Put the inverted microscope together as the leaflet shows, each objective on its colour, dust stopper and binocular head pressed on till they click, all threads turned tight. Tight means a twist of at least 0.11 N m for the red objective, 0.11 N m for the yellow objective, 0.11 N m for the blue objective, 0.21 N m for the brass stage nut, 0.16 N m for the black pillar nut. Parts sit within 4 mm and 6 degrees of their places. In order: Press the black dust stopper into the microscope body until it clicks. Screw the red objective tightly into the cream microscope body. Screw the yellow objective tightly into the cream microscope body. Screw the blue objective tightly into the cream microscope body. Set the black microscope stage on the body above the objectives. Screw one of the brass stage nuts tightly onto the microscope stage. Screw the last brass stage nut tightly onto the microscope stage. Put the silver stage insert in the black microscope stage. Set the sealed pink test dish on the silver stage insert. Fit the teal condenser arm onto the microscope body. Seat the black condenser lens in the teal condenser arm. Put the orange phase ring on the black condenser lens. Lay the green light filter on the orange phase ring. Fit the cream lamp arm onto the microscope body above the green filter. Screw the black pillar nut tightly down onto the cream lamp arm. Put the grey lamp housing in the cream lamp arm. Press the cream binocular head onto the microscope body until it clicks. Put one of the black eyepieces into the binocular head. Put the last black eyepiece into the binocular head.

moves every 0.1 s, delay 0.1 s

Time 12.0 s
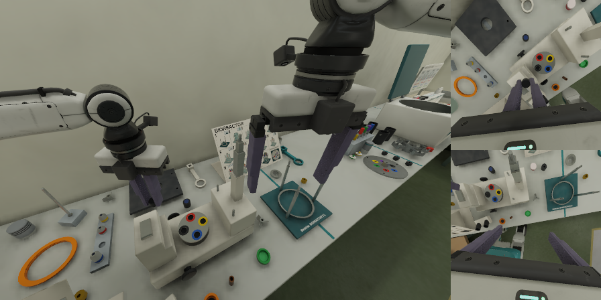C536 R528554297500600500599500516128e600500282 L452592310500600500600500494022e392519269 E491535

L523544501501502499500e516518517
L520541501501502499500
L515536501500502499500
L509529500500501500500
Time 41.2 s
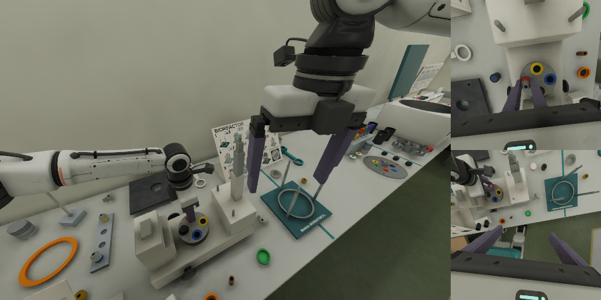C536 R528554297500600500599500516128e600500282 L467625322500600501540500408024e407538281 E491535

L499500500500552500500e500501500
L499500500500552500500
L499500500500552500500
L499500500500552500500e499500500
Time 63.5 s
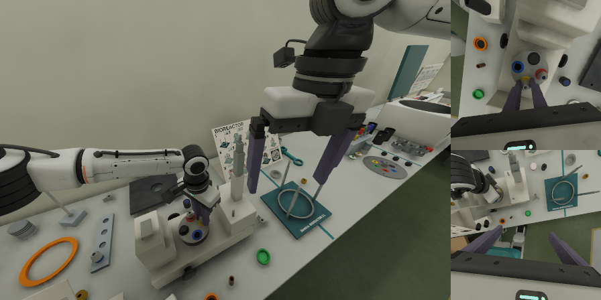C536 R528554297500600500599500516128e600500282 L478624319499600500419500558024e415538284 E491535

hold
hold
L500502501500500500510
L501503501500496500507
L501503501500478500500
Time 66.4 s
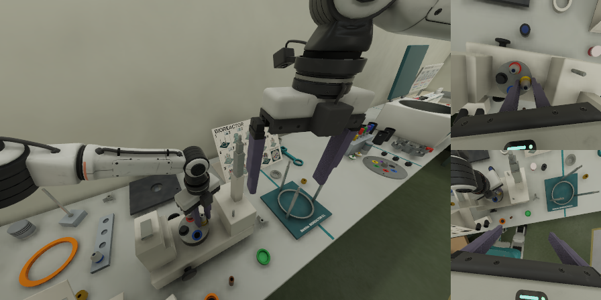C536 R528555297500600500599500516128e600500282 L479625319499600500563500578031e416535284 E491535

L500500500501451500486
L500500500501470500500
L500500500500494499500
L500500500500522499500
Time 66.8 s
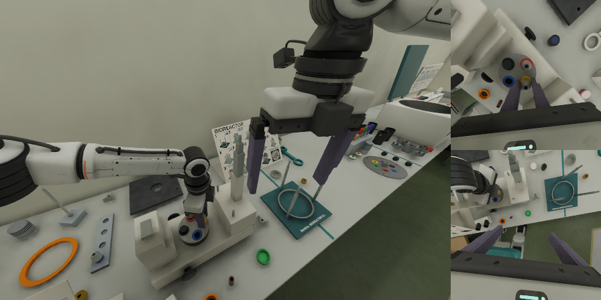C536 R528555297500600500599500516128e600500282 L479625319499600500513500599024e416534284 E491535

L500500500500543500500e500500500
L500500500500551500500
L500500500500552500500
L500500500500552500504e499503500
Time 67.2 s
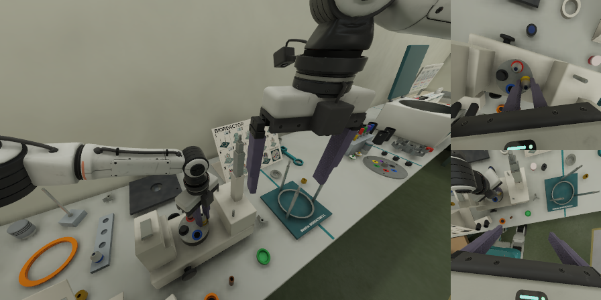C536 R528554297500600500599500516128e600500282 L479625319500600501568500573024e416534284 E491535

L500500501500552500500
L500500501500552500500e500500500
L500500501500553500500
L500500501500553500500
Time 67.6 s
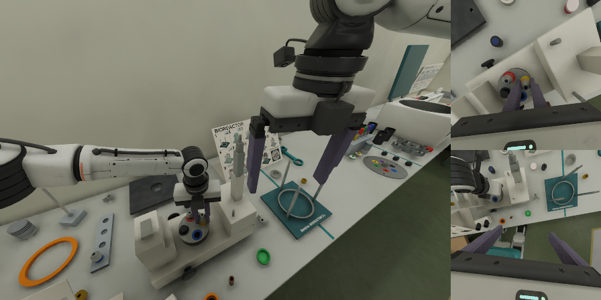C536 R528554297500600500599500516128e600500282 L479625319500600501600500502024e415535284 E491535

L500500501500552500500e499503500
L501500501500552500500
L501500501500552500500e500501500
L501500500500552500500
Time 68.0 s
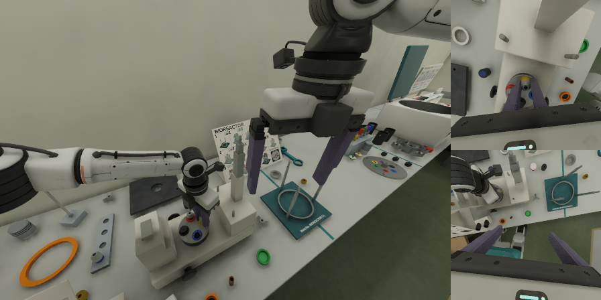C536 R528555297500600500599500516128e600500282 L479626319501600500571500429024e415537284 E491535

L501500500500553500500
L501500500500553500500e501500500
L501500500500552500500
L501500500500552500500
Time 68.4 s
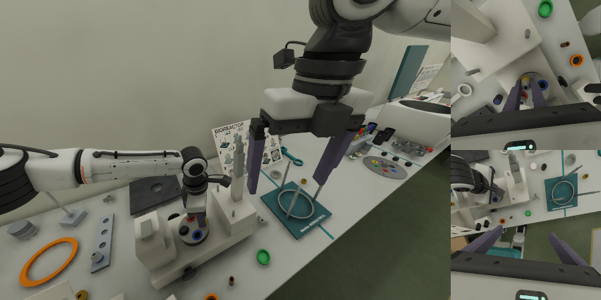C536 R528555297500600500599500516128e600500282 L478625319501600500498500400024e415537284 E491535

L501500500500552500500e501499500
L501500500500553500500
L501500500500553500500
L501500499500552500500
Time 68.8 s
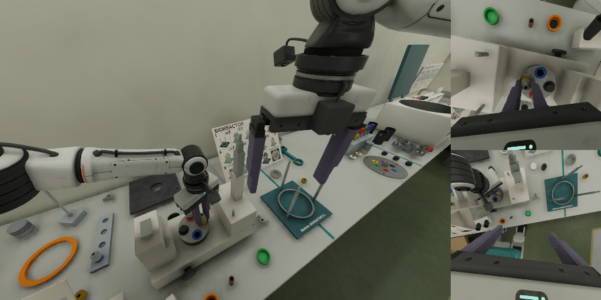C536 R528554297500600500599500516128e600500282 L478625319500600499426500433024e415537284 E491535

L501500499500552500500e500500500
L500500499500552500500
L500500499500553500500
L500499499500553500500e499500500
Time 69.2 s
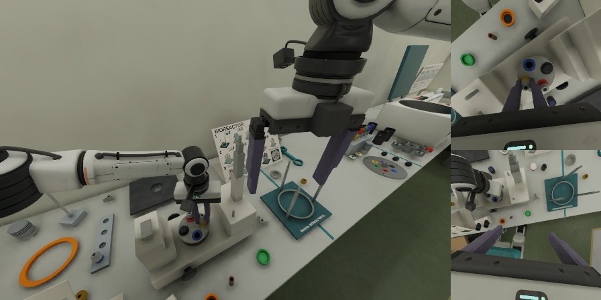C536 R528555297500600500599500516128e600500282 L478626319500600499400500506024e415539284 E491535

L500499499500549500500
L500499499500530500500
hold
L500499499500501500500
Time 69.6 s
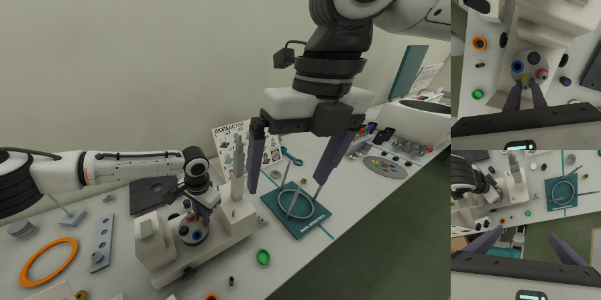C536 R528555297500600500599500516128e600500282 L479626319499600500419500559024e415539284 E491535

hold
L500499499500500500510
L500499499500500500507
L500499499500496500500
L500499499500477500500e499498500
L500500500500457500500
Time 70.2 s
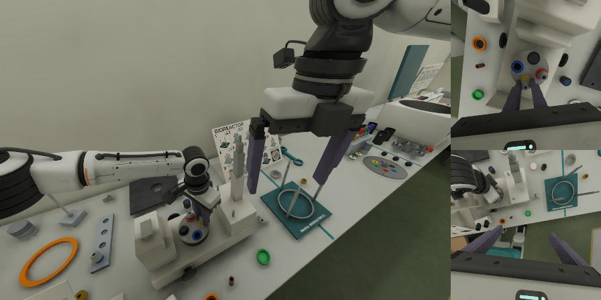C536 R528555297500600500599500516128e600500282 L479626319499600499418500558032e415540284 E491535

L499500501500448500500e499498500
L499500500500447500500
L500500500500448500500e499498500
L501500500500448500500
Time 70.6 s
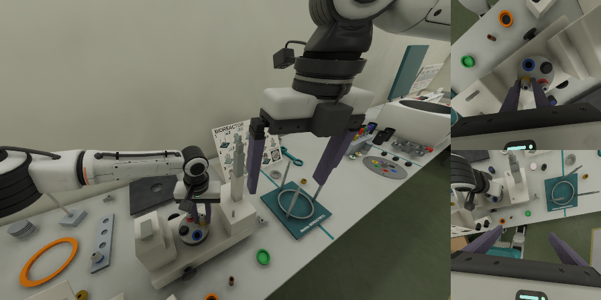C536 R528555297500600500599500516128e600500282 L478626319500600499401500489031e415539284 E491535

Re500500499 L500500500500448500500e500497500
L500500500500448500500
L500500500500448500500
L500500500500448500500e500499500
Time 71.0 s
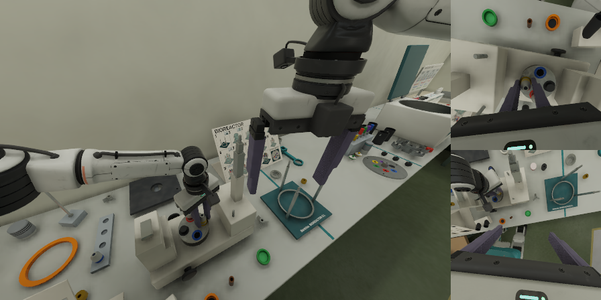C536 R528555297500600500599500516128e600500282 L479625319501600500439500421031e415538284 E491535

L500500500500447500500
L500500500500447500500e503496501
L500500500500448500500
L500499500500448500500
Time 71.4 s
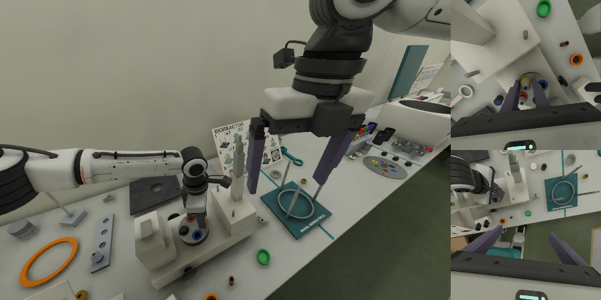C536 R528554297500600500599500516128e600500282 L479625319501600500515500401031e415537284 E491535

L500499500500448500500e500499500
L500501500499448500500
L500501500499448500500e503497501
L500500500500448500500
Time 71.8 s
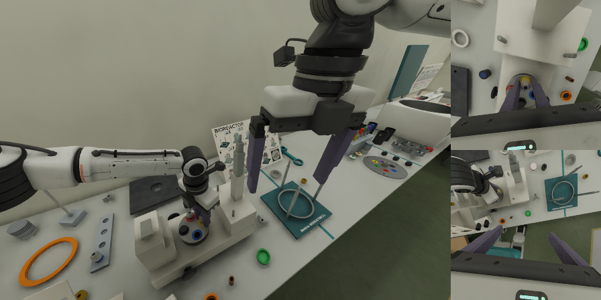C536 R528554297500600500599500516128e600500282 L479625319500600501582500442031e415537284 E491535

L500499500500447500500
L500500500500447500500e501496500
L500500500500448500500
L500500500500448500500
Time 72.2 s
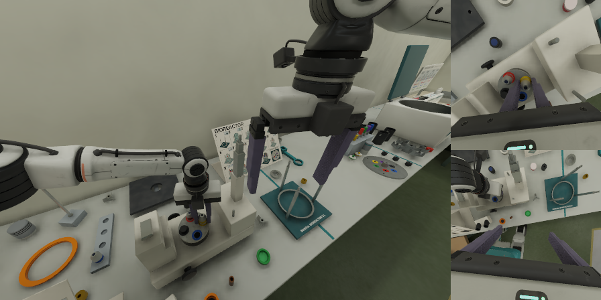C536 R528555297500600500599500516128e600500282 L479625319500600501598500519031e416535284 E491535

L500500500500448500500e501497500
L500500500500448500500
L500500500500448500500
L500500500500451500486e501497500
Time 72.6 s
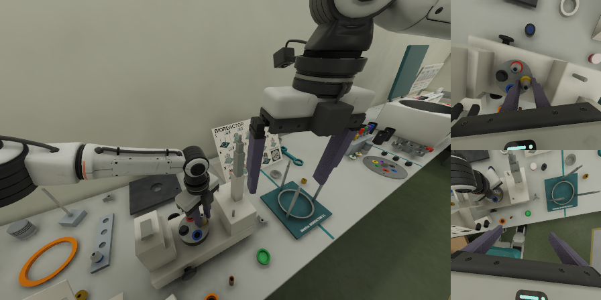C536 R528555297500600500599500516128e600500282 L479625319499600500546500589031e416534284 E491535

L500500500500470500500
L500500500500494500500
L500500500500521500500
L500500500500542500500
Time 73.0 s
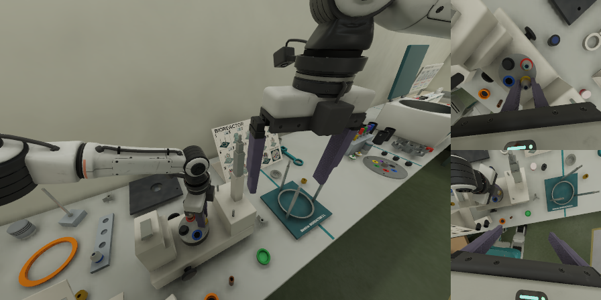C536 R528554297500600500599500516128e600500282 L479625319499600500513500599024e417533284 E491535

L500500500500551500500e497502499
L500500500500553500500
L500500501500553500504e498499499
L500500501500552500500
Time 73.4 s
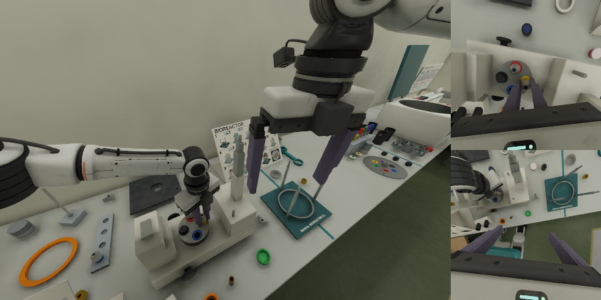C536 R528555297500600500599500516128e600500282 L479625319499600500575500566024e416535284 E491535

L500500501500552500500
L500500501500552499500e497501499
L500500501500552500500
L500500501500553500500
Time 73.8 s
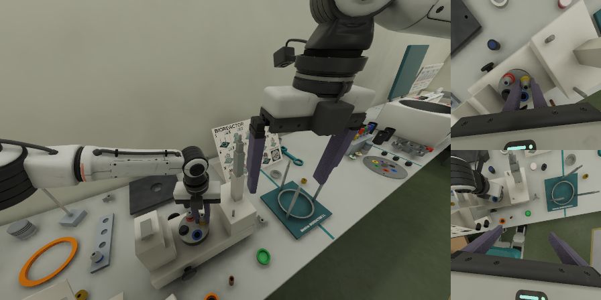C536 R528554297500600500599500516128e600500282 L478625319500600501598500482024e415535284 E491535

L501500501500553500500
L501500501500552500500e500501500
L501500500500552500500
L501500500500552500500
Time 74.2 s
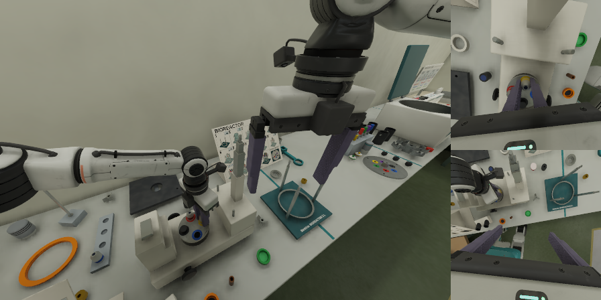C536 R528554297500600500599500516128e600500282 L479625319500600500563500423024e415537284 E491535

L501500500500552500500e500501500
L501500500500553500500
L501500500500553500500
L501500500500552500500e501500500
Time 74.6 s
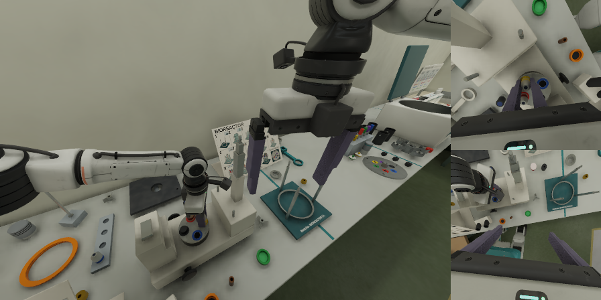C536 R528555297500600500599500516128e600500282 L478626319501600500488500401024e415538284 E491535

L501500500500552500500
L501500499500553500500
L501500499500553500500e501501501
L501500499500552500500
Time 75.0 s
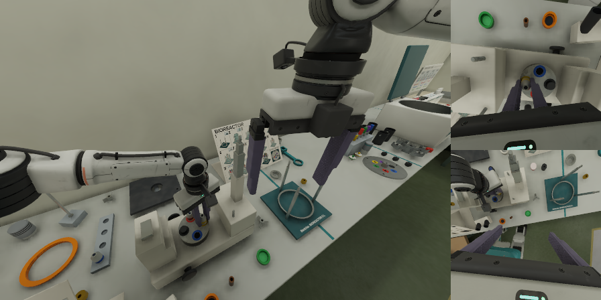C536 R528555297500600500599500516128e600500282 L478626319500600500420500440024e415539284 E491535

L500500499500552500500
L500500499500552500500e501500501
L500499499500552500500
L500499499500549500500
